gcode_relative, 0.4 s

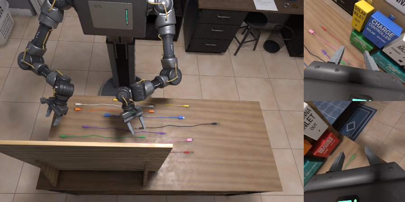R 590 -316 187, 50 -46 -73, -68 -73 -1, 62. L 641 156 207, 68 39 -62, 52 -85 4, 59. Base. Camera 1009 163 1261, -46 6 -89, -1 100 7

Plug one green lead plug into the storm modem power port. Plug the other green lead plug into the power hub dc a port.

T1 G91 G1 X19.5 Y12.6 Z-57.0 A2.2 B2.5 C-13.5 S28.6
T2 G91 G1 X-4.4 Y4.7 Z-69.5 A-4.3 B6.6 C19.9 S24.5
